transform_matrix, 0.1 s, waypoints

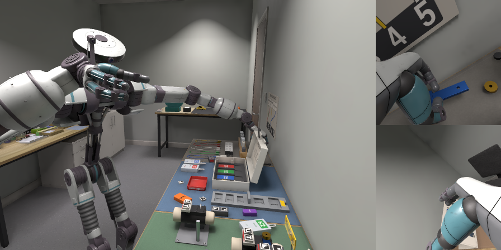R 669 -310 594, 87 46 -18, 44 -89 -13, 119, tips 21 -14 152, 30 130 154, 6 130 155. L 549 989 64, 0 1 -100, -89 -46 0, 6, tips 24 -37 134, 27 -73 136, 9 -54 81. Base. Camera 1140 -712 626, -58 78 -22, 80 60 0
right matrix: 0.214 0.442 0.871 0.669 -0.033 -0.888 0.458 -0.310 0.976 -0.127 -0.175 0.594; gripper: 0.119; thumb: 0.021 -0.014 0.152; index: 0.030 0.130 0.154; middle: 0.006 0.130 0.155
left matrix: 0.460 -0.888 0.000 0.549 -0.888 -0.460 0.005 0.989 -0.004 -0.003 -1.000 0.064; gripper: 0.006; thumb: 0.024 -0.037 0.134; index: 0.027 -0.073 0.136; middle: 0.009 -0.054 0.081
base: 0.000 0.000 0.000

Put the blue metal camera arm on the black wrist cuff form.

right matrix: 0.218 0.440 0.871 0.669 -0.033 -0.889 0.457 -0.310 0.975 -0.129 -0.179 0.595
left matrix: 0.460 -0.888 -0.001 0.548 -0.888 -0.460 0.002 0.989 -0.003 0.000 -1.000 0.112; gripper: 0.000; thumb: 0.025 -0.045 0.131; index: 0.028 -0.066 0.133; middle: 0.009 -0.055 0.079
